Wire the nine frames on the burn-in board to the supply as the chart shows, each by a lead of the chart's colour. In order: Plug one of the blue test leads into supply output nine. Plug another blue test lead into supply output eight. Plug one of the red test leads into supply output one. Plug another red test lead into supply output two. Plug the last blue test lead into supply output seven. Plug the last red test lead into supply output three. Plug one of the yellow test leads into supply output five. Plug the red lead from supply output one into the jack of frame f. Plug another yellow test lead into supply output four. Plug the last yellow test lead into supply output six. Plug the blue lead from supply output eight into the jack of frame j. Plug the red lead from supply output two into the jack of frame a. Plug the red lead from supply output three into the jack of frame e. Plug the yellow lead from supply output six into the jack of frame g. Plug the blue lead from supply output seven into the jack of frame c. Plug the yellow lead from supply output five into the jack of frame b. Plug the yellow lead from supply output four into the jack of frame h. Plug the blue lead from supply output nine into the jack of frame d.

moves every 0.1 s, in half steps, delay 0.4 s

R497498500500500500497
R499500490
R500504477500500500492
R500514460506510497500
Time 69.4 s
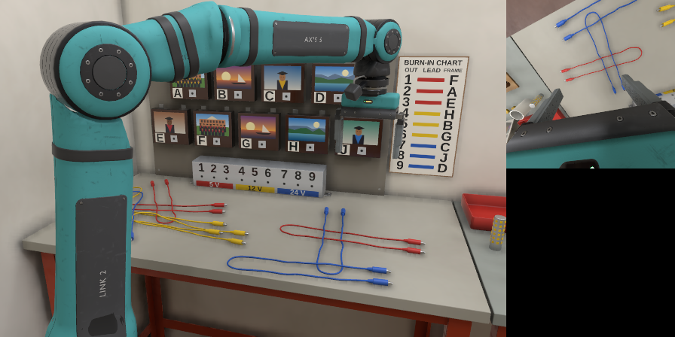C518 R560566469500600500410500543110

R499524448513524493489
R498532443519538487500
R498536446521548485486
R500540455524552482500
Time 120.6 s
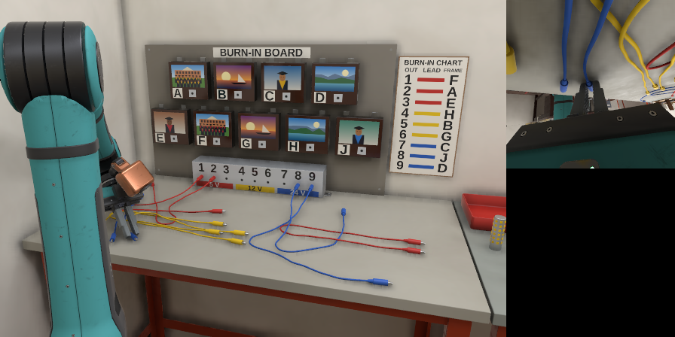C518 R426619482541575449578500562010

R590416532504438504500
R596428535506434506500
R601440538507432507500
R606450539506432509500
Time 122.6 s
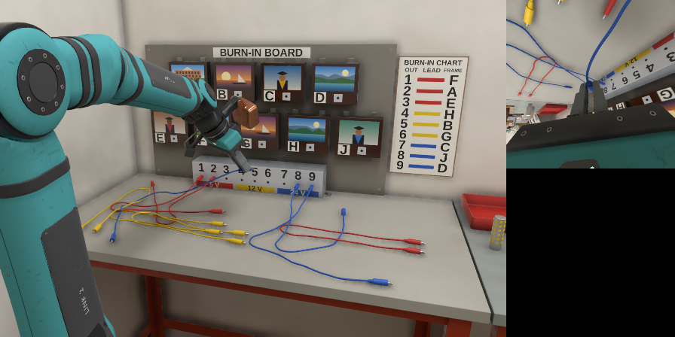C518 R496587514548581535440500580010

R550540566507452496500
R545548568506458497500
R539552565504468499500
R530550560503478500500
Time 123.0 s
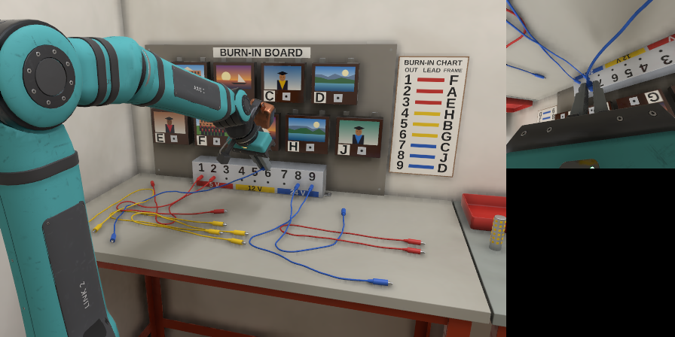C518 R509590525536577553417500556010

R521540544
R511528531
R505516517
R501508510
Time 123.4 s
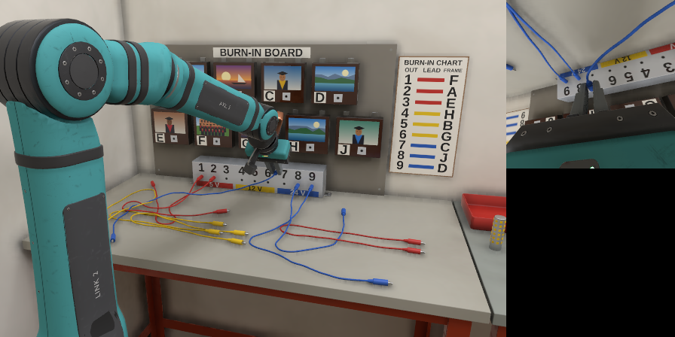C518 R516597536523575562406500534010

hold
hold
hold
hold
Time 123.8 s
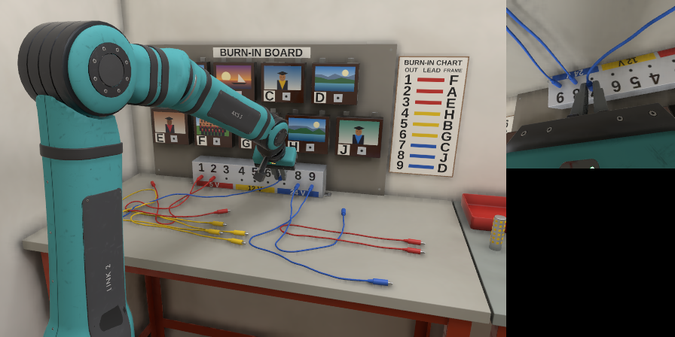C518 R519603542520575564404500530010

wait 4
R497504500
R499514501
R499526504
R501534507
R503534509
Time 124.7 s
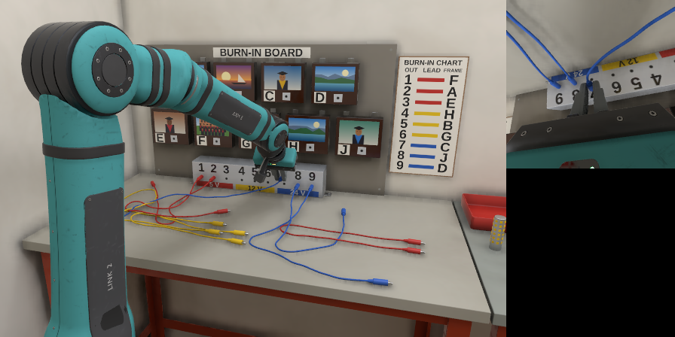C518 R519604543520575564404500530010

R503530511
R503520511
R503510511501500499500
R503502511
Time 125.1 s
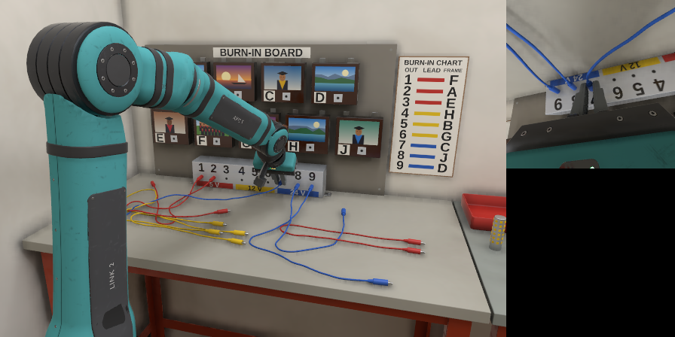C518 R519608544520575564404500530010

R504498513
R504498516
R505498517
R505498520
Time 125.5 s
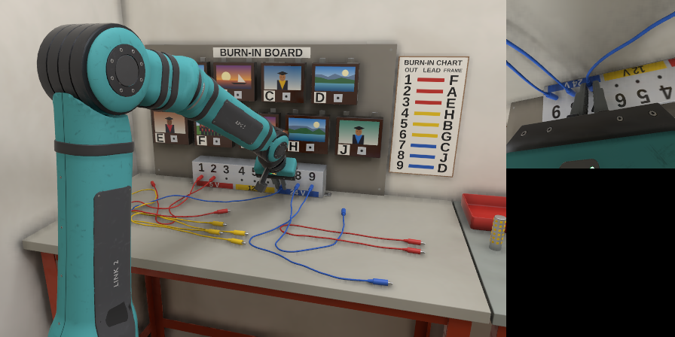C518 R520612546520574564404500530010

R505498523
R504498521
R504498518
hold
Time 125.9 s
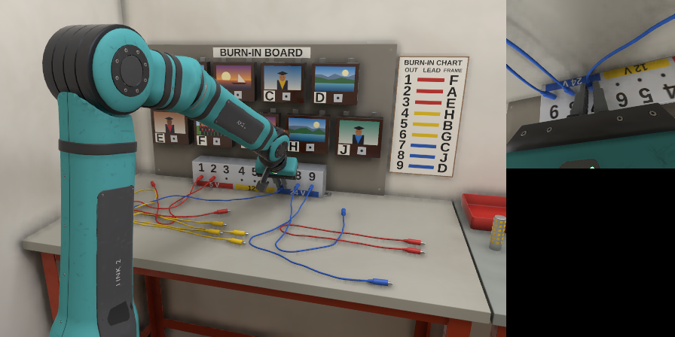C518 R521612548520574564405500530010

hold
R503498514
hold
hold
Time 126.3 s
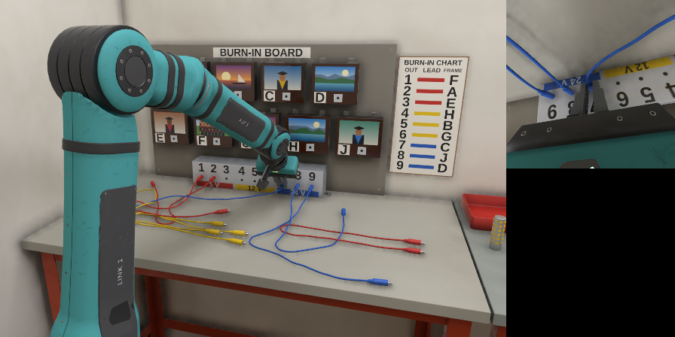C518 R521612549520575563404500530010

R500498506
R497498497
R496498496
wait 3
R497498497500498500513
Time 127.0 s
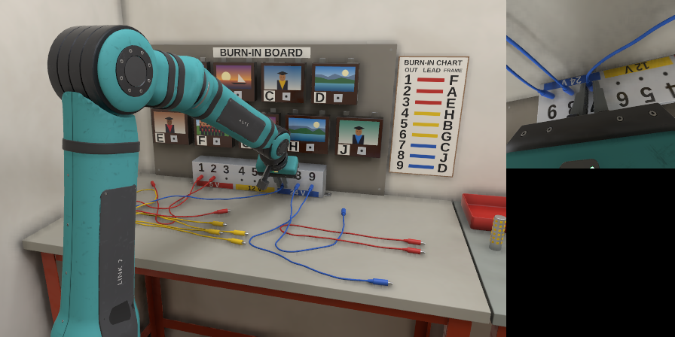C518 R521612549520575563404500530010

hold
hold
hold
R497488494
R496476487
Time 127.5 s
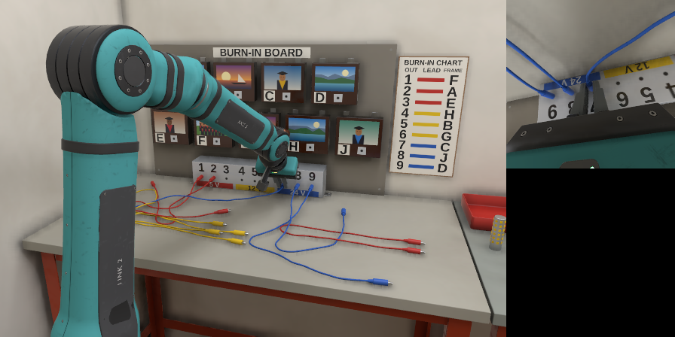C518 R521612549521574564405500530010

R495452472500504500500
R495424452500512500500
R499406434500524500500
R508400419500536500500
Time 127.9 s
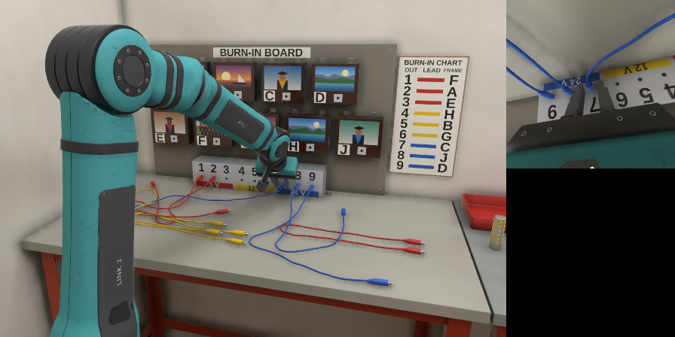C518 R521611549520574564404500529023

R525408406500548500500
R545422394499556499500
R565442383499562499500
R582464378499566499500
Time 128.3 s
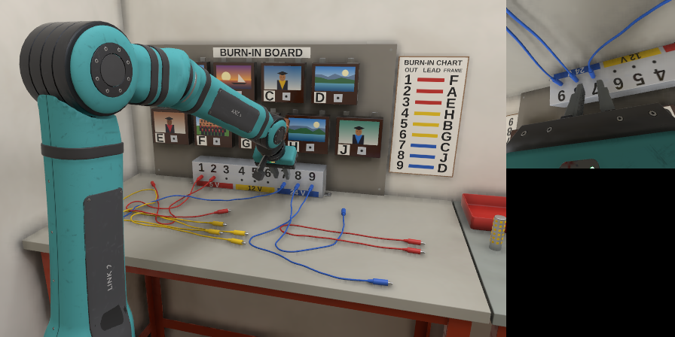C518 R520600541524574563407500536023

R596486378500568500500
R605502381500568500500
R610512384499568499500
R612514385499568499500
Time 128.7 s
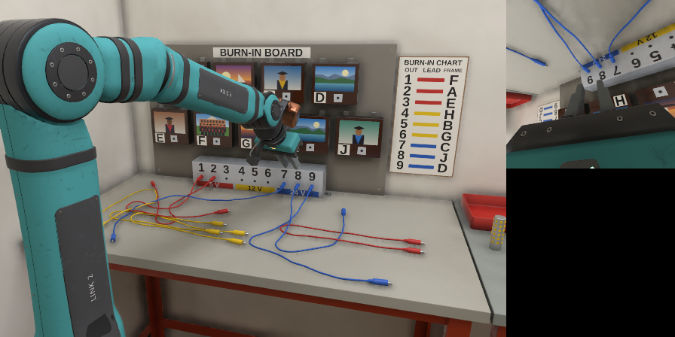C518 R527589525541574553421500562023

R612512385499568496500
R613508384500568494500
R612504382500568494500
R610504384500568494500
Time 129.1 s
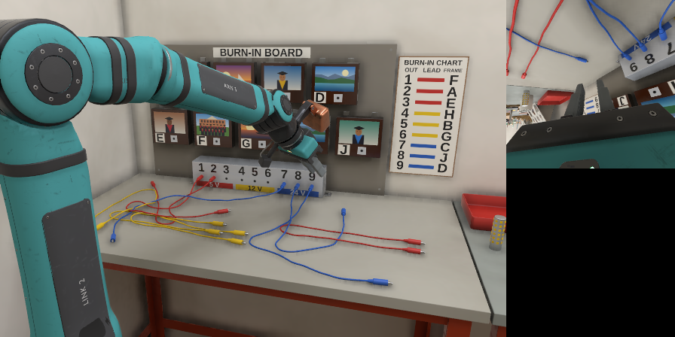C518 R543589507557575535448499586023

R610508387499568493500
R609514388499568493500
R604528392497564494500
R597546399497558494500
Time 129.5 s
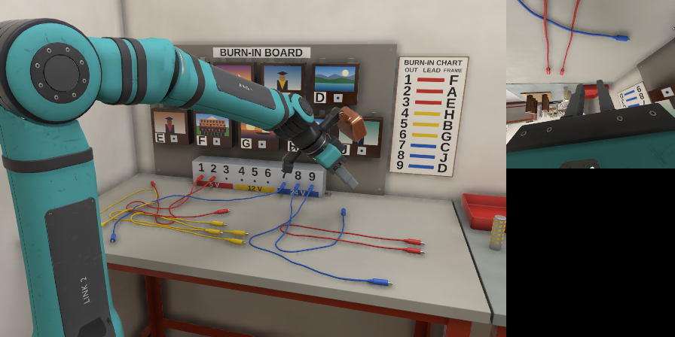C518 R561590489567573513482499598023

R583558416497546497500
R563564436497530497500
R541558457499516499500
R521548476
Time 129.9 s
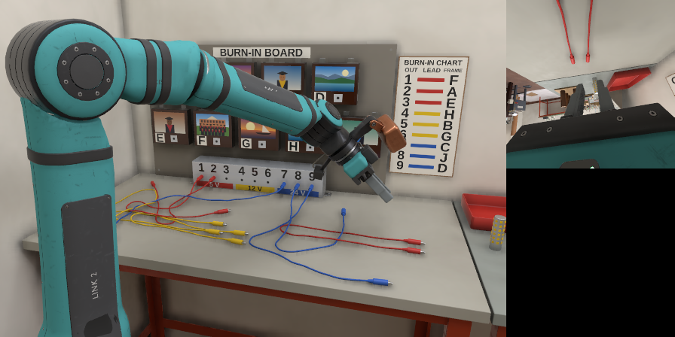C518 R578593471569571488518499598023

R510532487
R501518496
hold
hold
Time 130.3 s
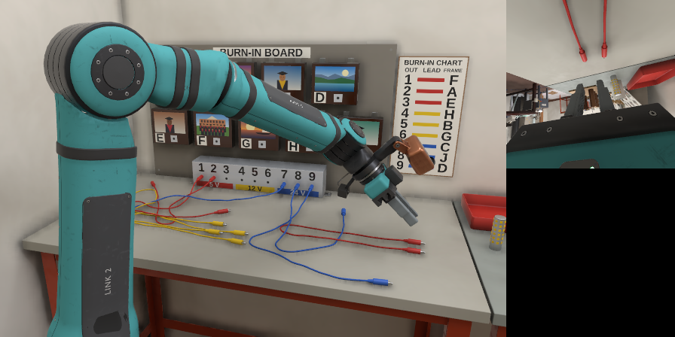C518 R588603461567571476534500594023

hold
hold
R499510499500502500500
R499522499
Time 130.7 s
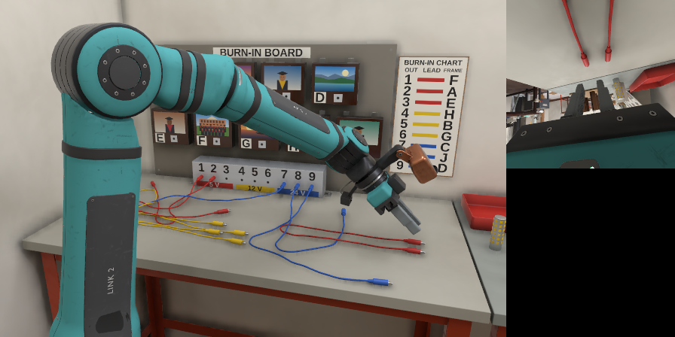C518 R589606460567570476534500594023

R497546497500504500500
R496560499
R496562499
R496552499500502500500
R496532499
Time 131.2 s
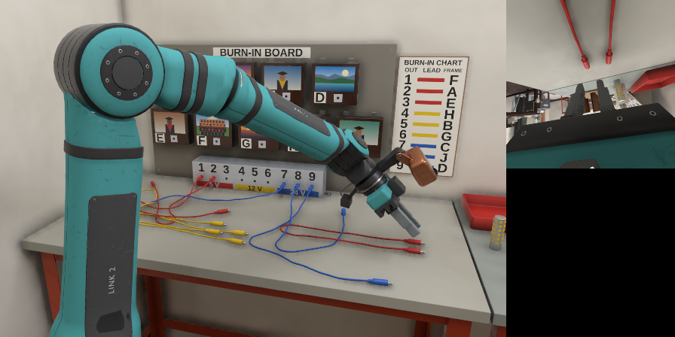C518 R589608460566570475535500594023

R496516499
R497506500
hold
hold
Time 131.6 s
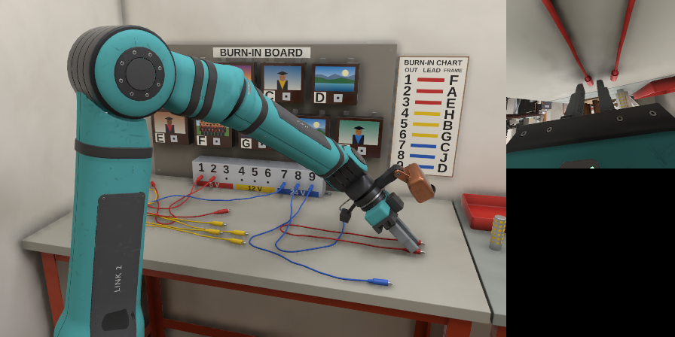C518 R588618460566570474536500593023

R499500499500500500476
hold
hold
hold
hold
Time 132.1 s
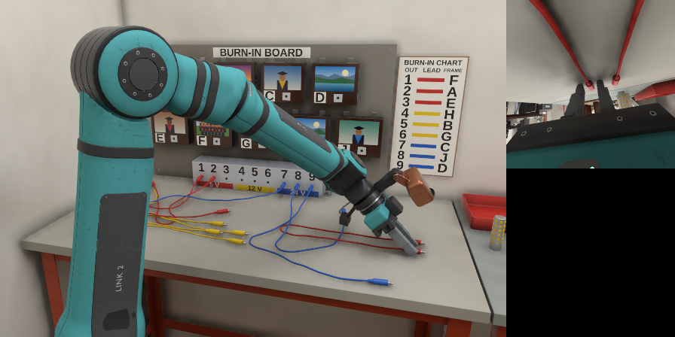C518 R588619460566570474537500593023

hold
R494486500
R487470507
R466446522
R439428540
R415426558500498500500
R397432570500496500500
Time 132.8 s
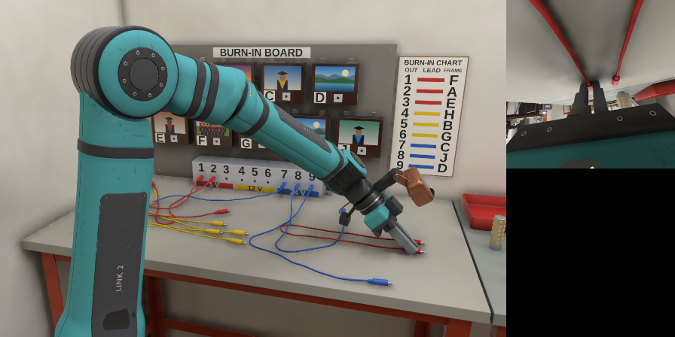C518 R588619460566570474537500593010

R387446579501486501500
R383454584500472500500
R380460586501458501500
R377464589500448500500
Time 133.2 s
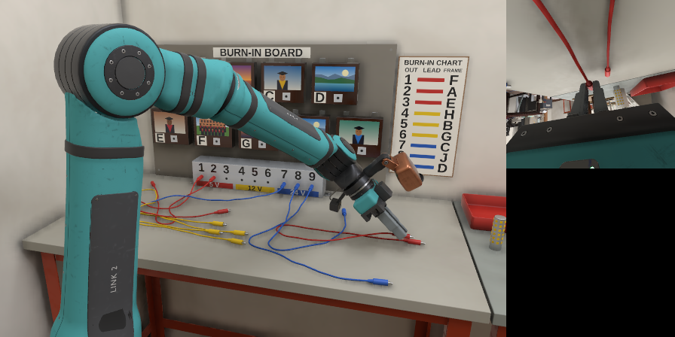C518 R581610465566570474536500593010

R376470591501440501500
R375474592501438501500
R375478592501436501500
R375480595501436501500
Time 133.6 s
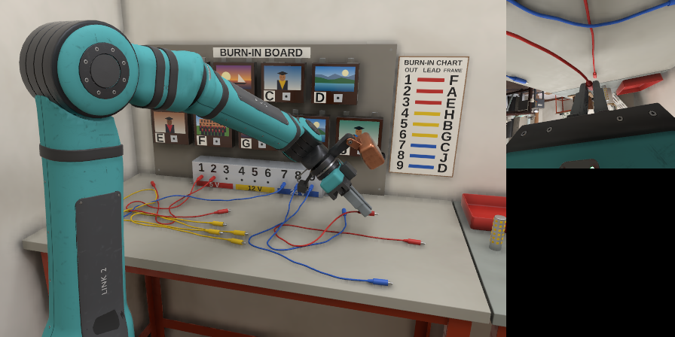C518 R564602478569570482525500597010

R373484596501434501500
R372488598501434501500
R372490598501434501500
R372494598501434501500
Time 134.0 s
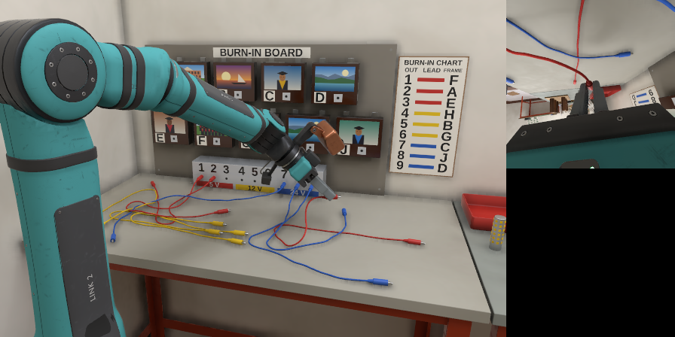C518 R545598493571570504494501600010

R373496599503434500500
R372496600503434500500
R372498600503434500500
R373502602501434501500
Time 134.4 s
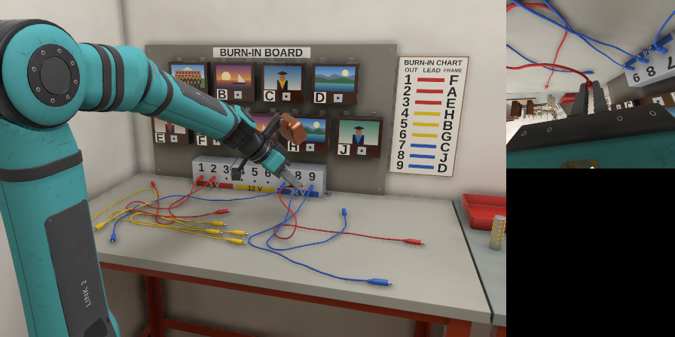C518 R525596508565570528460501592010

R374506603501434501500
R379510605501434501500
R386516606503440500500
R397522604503450500500
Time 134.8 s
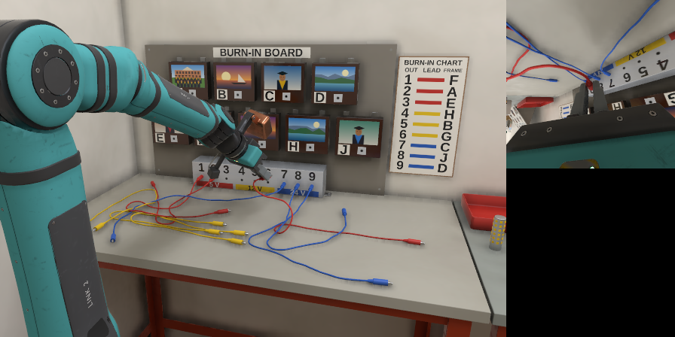C518 R505596524552570549431501573010

R418526594503464500500
R443530579501478501500
R468528556
R487522538
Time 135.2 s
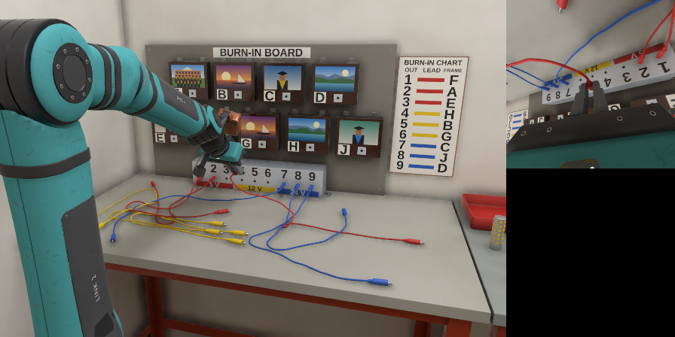C518 R486597540533570563411501545010

R496514521
hold
R500502503
hold
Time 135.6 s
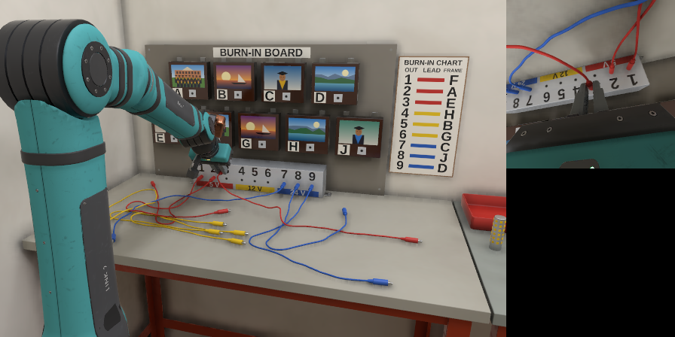C518 R475602554522570568405501530010

hold
hold
R500506500
R501514501
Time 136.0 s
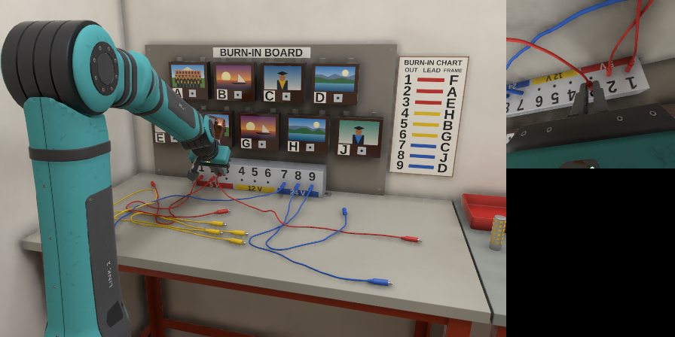C518 R475604557522570568405500530010

R501526504
R504532507
R506532509
R504526510
R504516510
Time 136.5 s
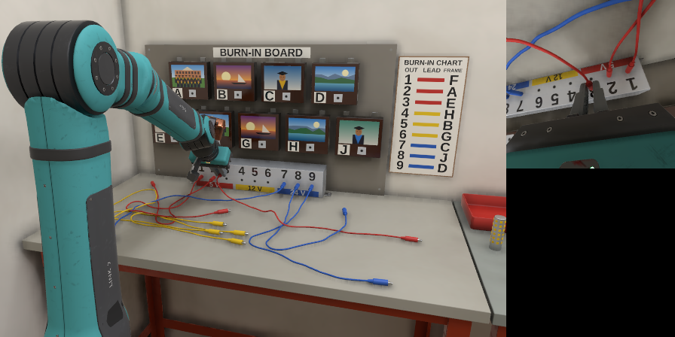C518 R475605557522570568405500530010

R504508510
R504504513
R504500513
R504498516
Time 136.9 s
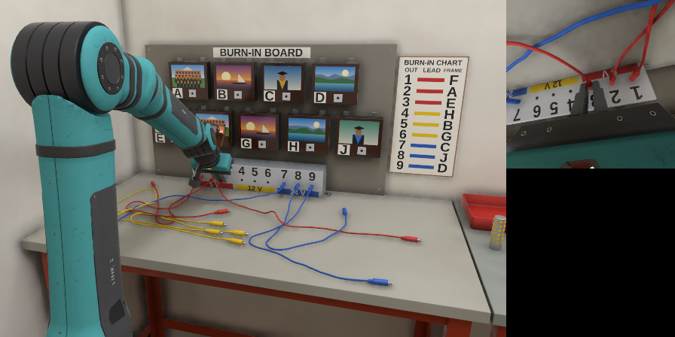C518 R476610559521570568405500530010

R505496517
R507496518
R507496521
R507496521
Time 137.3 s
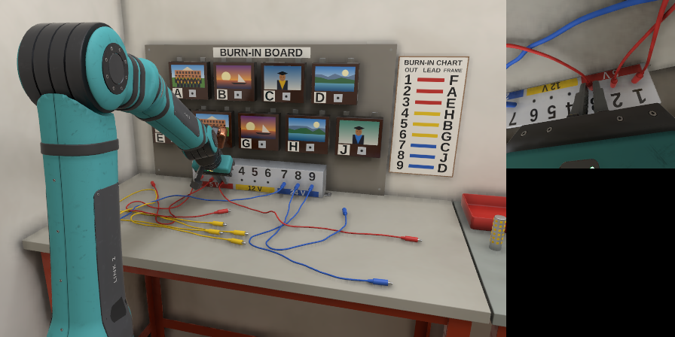C518 R476612561521570568405500530011

hold
hold
hold
R503498506
